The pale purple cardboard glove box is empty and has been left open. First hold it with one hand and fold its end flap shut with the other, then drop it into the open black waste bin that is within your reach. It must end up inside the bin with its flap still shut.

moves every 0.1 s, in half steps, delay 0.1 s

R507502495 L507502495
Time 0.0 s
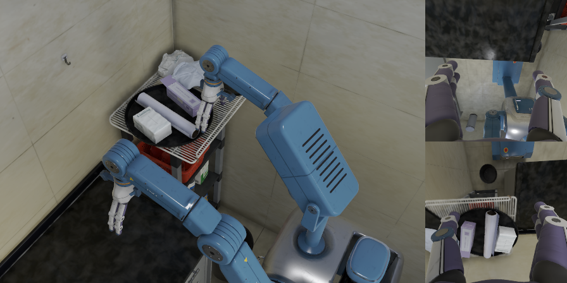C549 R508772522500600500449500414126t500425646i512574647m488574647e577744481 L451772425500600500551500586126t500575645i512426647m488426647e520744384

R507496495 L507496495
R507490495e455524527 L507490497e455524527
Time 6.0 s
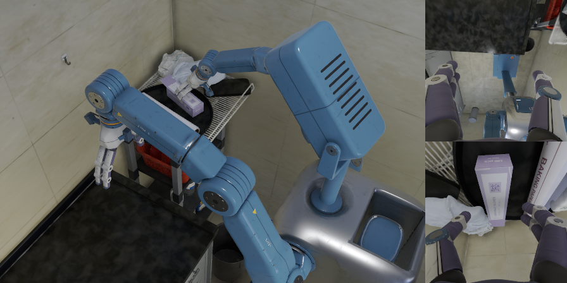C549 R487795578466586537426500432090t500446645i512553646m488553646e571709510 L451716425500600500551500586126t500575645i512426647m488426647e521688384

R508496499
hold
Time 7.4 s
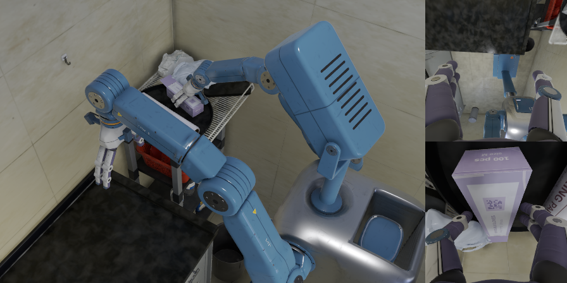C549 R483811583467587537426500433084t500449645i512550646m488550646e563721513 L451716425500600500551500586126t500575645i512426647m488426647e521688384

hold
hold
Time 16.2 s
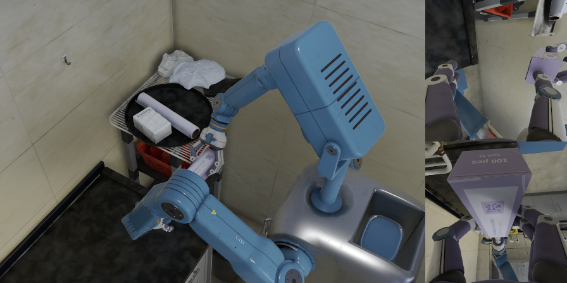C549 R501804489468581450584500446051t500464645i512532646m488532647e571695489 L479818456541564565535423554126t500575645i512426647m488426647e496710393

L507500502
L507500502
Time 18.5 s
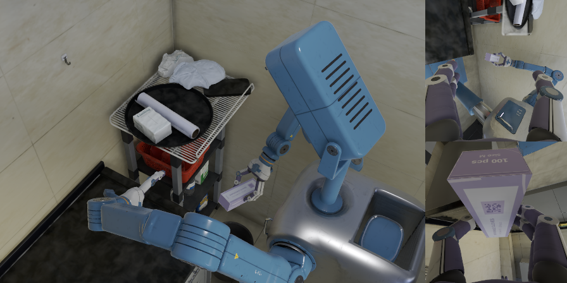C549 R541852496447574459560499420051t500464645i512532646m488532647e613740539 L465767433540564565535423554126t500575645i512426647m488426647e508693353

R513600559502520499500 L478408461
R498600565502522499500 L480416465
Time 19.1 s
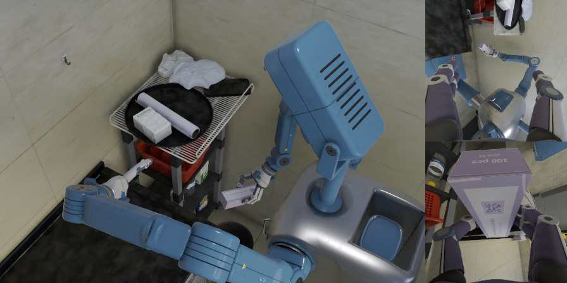C549 R543884516439574472541499409051t500464645i512532646m488532647e586760538 L459743424541564565535423554126t500575645i512426647m488426647e512692348

R493582559500520500500
R494568550500518500500
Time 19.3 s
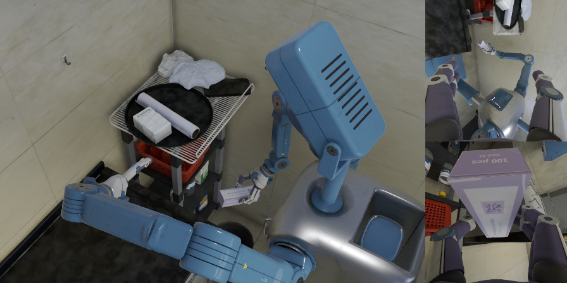C549 R542895523437574476534499406051t500464645i512532646m488532647e580770534 L459742424541564565535423554126t500575645i512426647m488426647e512692348

R496546534502512499500 L505498496
R500530522502508499500
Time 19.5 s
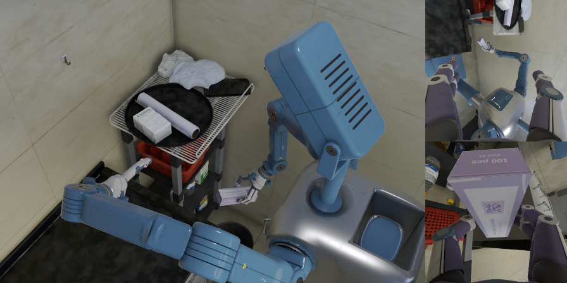C549 R541902529435574480529499404051t500464645i512532646m488532647e578778531 L458742424541564565535423554126t500575645i512426647m488426647e512692348

R502512510
R503502503
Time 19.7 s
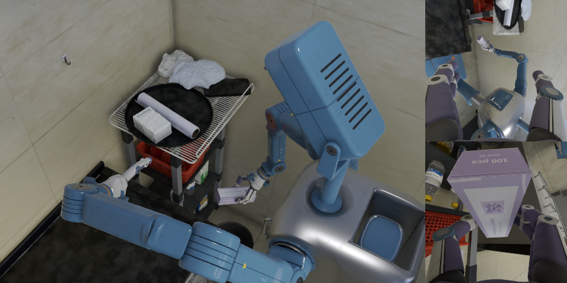C549 R540906531435574482526499403051t500464645i512532646m488532647e577782530 L459742424541564565535423554126t500575645i512426647m488426647e512692348

hold
hold
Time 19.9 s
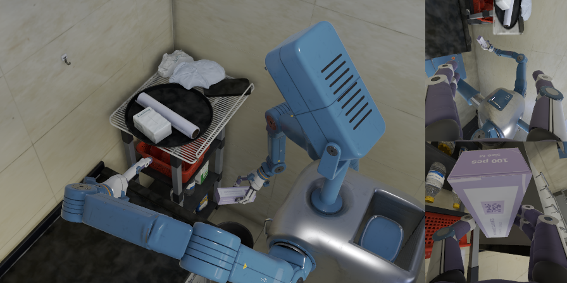C549 R540907532435574482525499403051t500464645i512532646m488532647e577783529 L459742424541564565535423554126t500575645i512426647m488426647e512692348

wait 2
R506496500
hold
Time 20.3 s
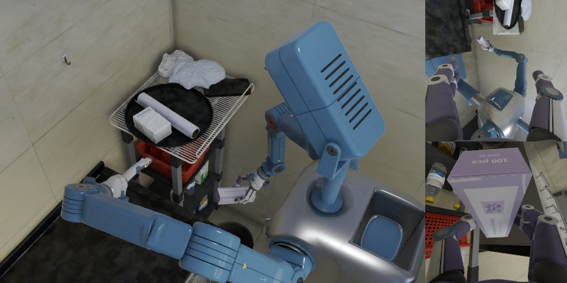C549 R540907532435574482525499403051t500464645i512532646m488532647e577783530 L459742424541564565535423554126t500575645i512426647m488426647e512692348

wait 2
R503500497 L503500497
R503504497e489522487 L505504496e464522544
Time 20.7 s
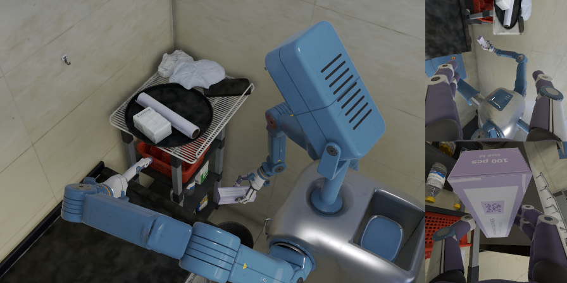C549 R540906532435574482525499403051t500464645i512532646m488532647e577783530 L459742424541564565535423554126t500575645i512426647m488426647e512692348

R503512497e489528489 L505512496e464530544
R504520499e489536489 L504520494e463540543
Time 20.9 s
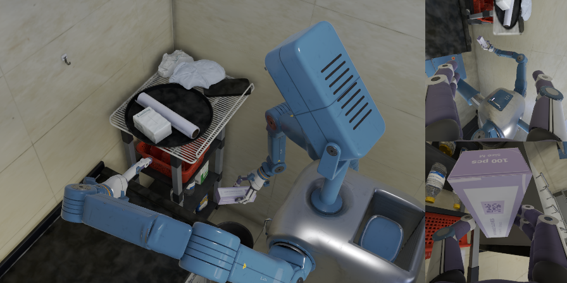C549 R540907532435574483525499403051t500464645i512532646m488532647e577783530 L459743424541564565535423554126t500575645i512426647m488426647e512692348

R504528499e489544489 L502528495e464548544
R503534497e489550489 L503536497e464554544
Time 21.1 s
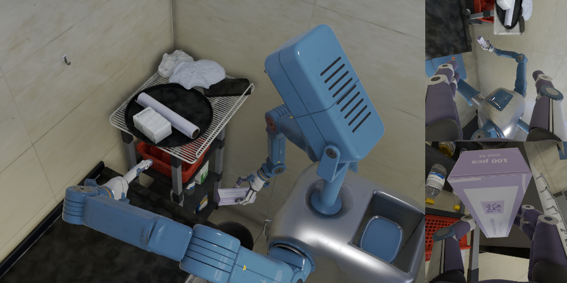C549 R540909532435574483525499403051t500464645i512532646m488532647e577785530 L459745424541564565535423554126t500575645i512426647m488426647e512694348

R503540497e489558487 L503542497e464558544
R503548497e488566485 L505550496e463560543
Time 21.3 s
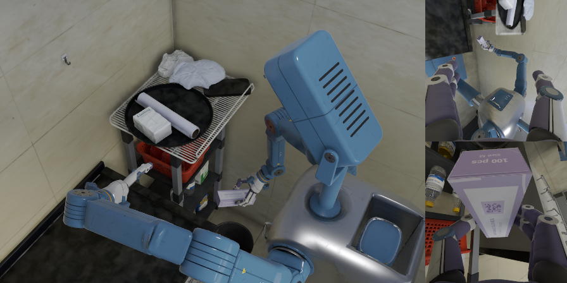C549 R540914532435574483525499403051t500464645i512532646m488532647e577792529 L459750424541564565535423554126t500575645i512426647m488426647e512701348

R503550497e487568484 L505552496e462560541
R503546497e489562487 L505546496e463560543
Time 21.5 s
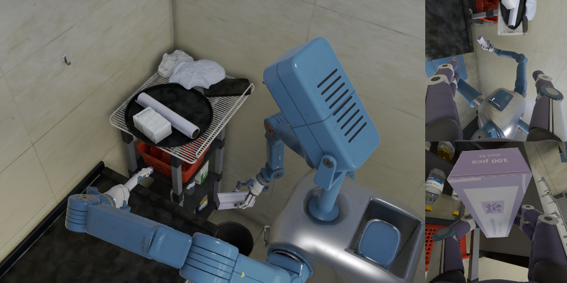C549 R540918532435574482525499403051t500464645i512532646m488532647e577795529 L459754424541564565535423554126t500575645i512426647m488426647e512703348

R502540499e489558489 L502542495e465560542
R504540499e490558491 L502542495e465560542
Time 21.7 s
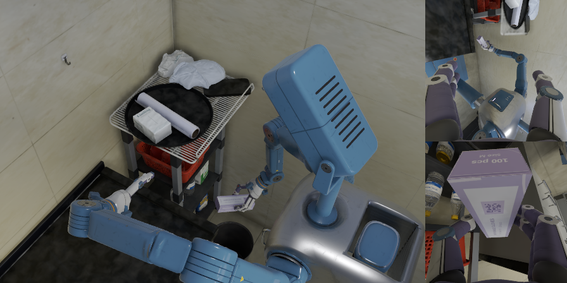C549 R540924532435574482525499403051t500464645i512532646m488532647e576800529 L459759424541564565535423554126t500575645i512426647m488426647e512708348

R504540499e491558488 L503542497e465558542
R504538499e489556489 L505538496e467556541
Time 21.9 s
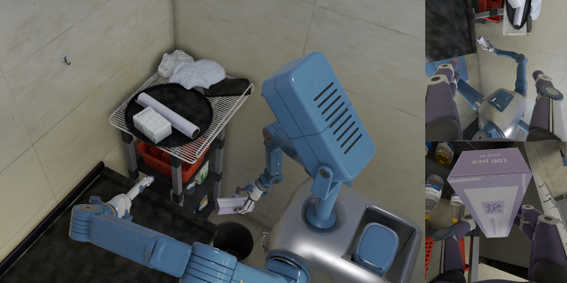C549 R540928532435574482525499403051t500464645i512532646m488532647e576804529 L459764424541564565535423554126t500575645i512426647m488426647e511712348

R503540497e489556489 L505540496e467556541
R503538497e490554491 L505538496e467556541
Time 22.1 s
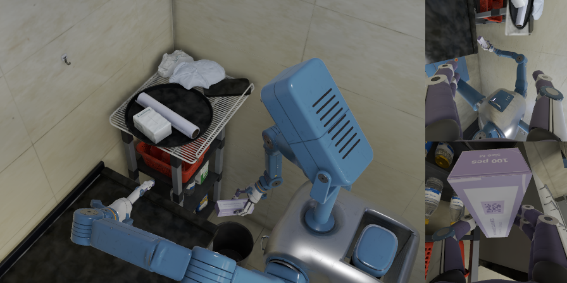C549 R540934532435574482525499403051t500464645i512532646m488532647e576811529 L459769424541564565535423554126t500575645i512426647m488426647e511719348

R503540497e491558488 L503542497e465558542
R504540499e491556488 L503540497e467556541
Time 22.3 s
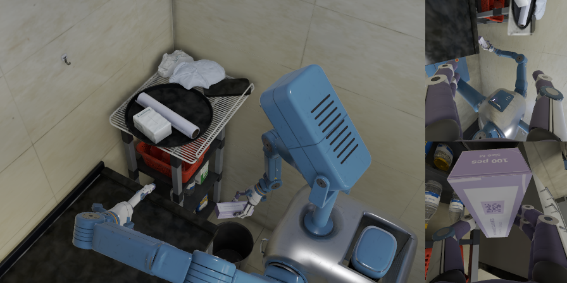C549 R540937532435574482525499403051t500464645i512532646m488532647e576813529 L459773424541564565535423554126t500575645i512426647m488426647e511721348

R504540499e491556488 L503540497e466556539
R504536499e492554490 L505538496e468556538
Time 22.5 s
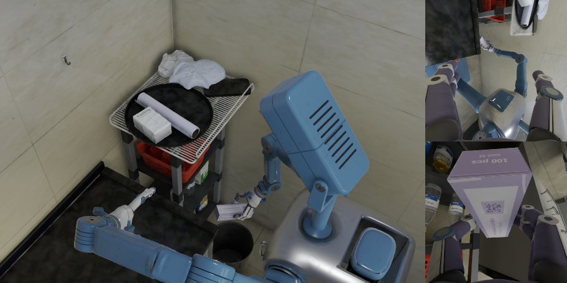C549 R540942532435574482525499403051t500464645i512532646m488532647e576818529 L459777424541564565535423554126t500575645i512426647m488426647e511725348

R503538497e490554491 L505538496e468558538
R503542497e490558491 L505542496e468560538
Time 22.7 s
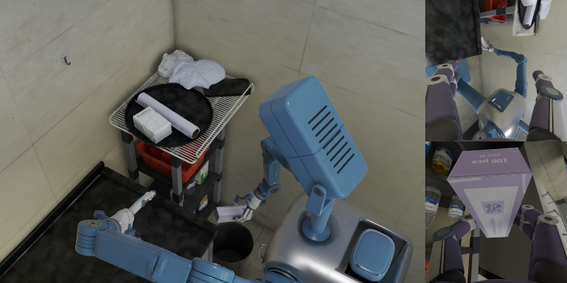C549 R540946532435574482525499403051t500464645i512532646m488532647e576822529 L459781424541564565535423554126t500575645i512426647m488426647e511730348

R501540497e490556491 L503542497e468560538
R502542499e492558490 L503544497e466560539
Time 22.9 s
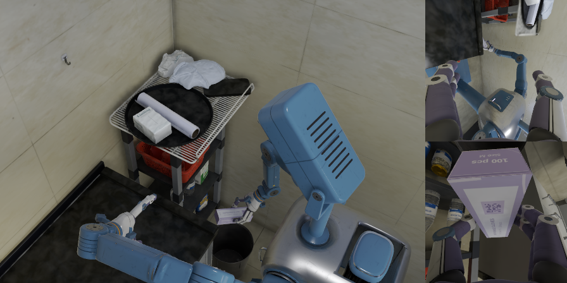C549 R541950532435574482525499403051t500464645i512532646m488532647e576827529 L459786424541564565535423554126t500575645i512426647m488426647e511734348

R502540499e492556490 L503540497e468558538
R503542497e491560488 L503542497e468558538
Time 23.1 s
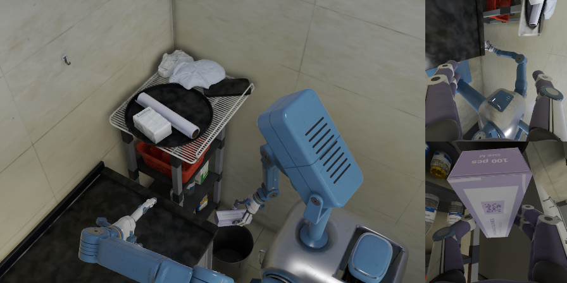C549 R540955532435574483525499403051t500464645i512532646m488532647e576831529 L459791424541564565535423554126t500575645i512426647m488426647e511739348

R503540497e492556490 L503540497e468558538
R504542499e492558490 L503544497e467558537
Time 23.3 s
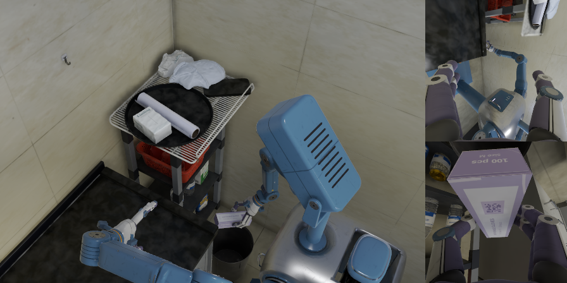C549 R540960532435574482525499403051t500464645i512532646m488532647e576836529 L459795424541564565535423554126t500575645i512426647m488426647e511744348

R502538499e493554492 L503540497e469556536
R501538497e492556490 L505540496e469558536
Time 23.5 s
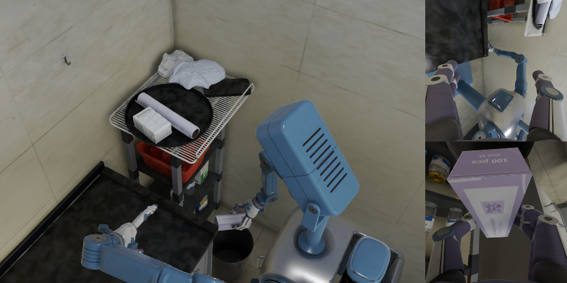C549 R540964532435574482525499403051t500464645i512532646m488532647e576840529 L459800424541564565535423554126t500575645i512426647m488426647e511748349

R503540497e492556490 L505540496e469556536
R504542499e492558490 L505542496e469556536
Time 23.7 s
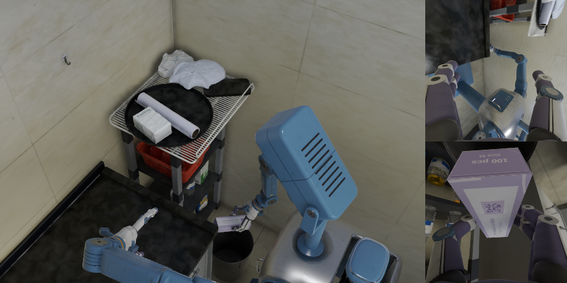C549 R540968532435574482525499403051t500464645i512532646m488532647e576845529 L459804424541564565535423554126t500575645i512426647m488426647e511753349

R502538499e492556490 L503540497e469556536
R501536497e492554490 L503538497e469556536
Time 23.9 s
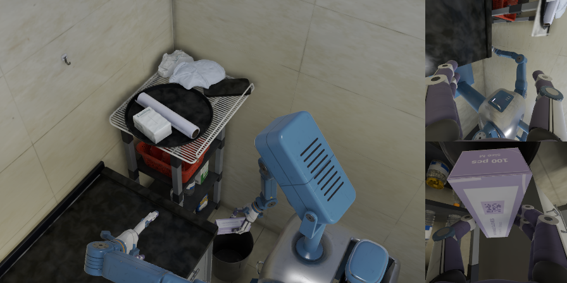C549 R541973532435574482525499403051t500464645i512532646m488532647e576850529 L459809424541564565535423554126t500575645i512426647m488426647e511757348

R503538497e493554492 L503540497e469556536
R504538499e492556490 L503540497e469556536
